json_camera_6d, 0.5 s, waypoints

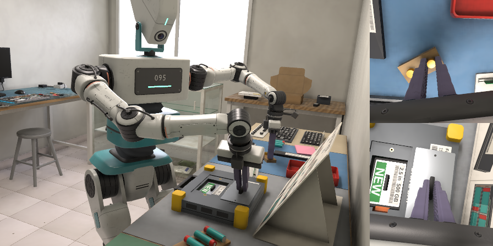R 182 200 1055, 14 78 62, 91 15 -39, 9. L 382 144 1487, -5 97 24, -21 22 -95, 16. Base. Camera 492, 5 -97 -23
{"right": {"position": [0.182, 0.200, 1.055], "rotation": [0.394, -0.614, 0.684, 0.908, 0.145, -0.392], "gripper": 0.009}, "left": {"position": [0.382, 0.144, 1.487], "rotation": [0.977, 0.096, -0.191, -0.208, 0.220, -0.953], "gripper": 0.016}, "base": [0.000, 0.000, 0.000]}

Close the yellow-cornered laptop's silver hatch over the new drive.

{"right": {"position": [0.172, 0.179, 1.055], "rotation": [0.394, -0.614, 0.684, 0.908, 0.145, -0.392], "gripper": 0.000}, "left": {"position": [0.382, 0.144, 1.487], "rotation": [0.977, 0.095, -0.192, -0.209, 0.219, -0.953], "gripper": 0.000}, "base": [0.000, 0.000, 0.000]}
